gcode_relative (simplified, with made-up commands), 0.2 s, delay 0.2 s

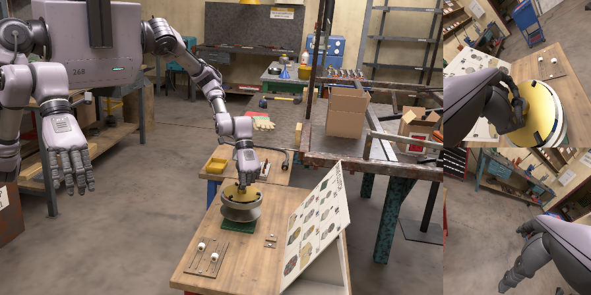R 476 -198 399, 0 0 -100, 100 0 0, 96, tips 15 -12 123, 26 105 124, 5 106 125, -16 106 122, -40 102 103. L 320 402 147, 0 1 -100, -92 39 0, 7, tips 16 -30 108, 22 -59 109, 5 -44 64, -12 -42 56, -28 -39 52. Base. Camera 1278 -399 778, -75 55 -36, 58 82 4

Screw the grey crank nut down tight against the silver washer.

T2 G91 G1 X0.2 Y-1.7 Z-0.3 A-0.1 B0.0 C-20.0 S0.0
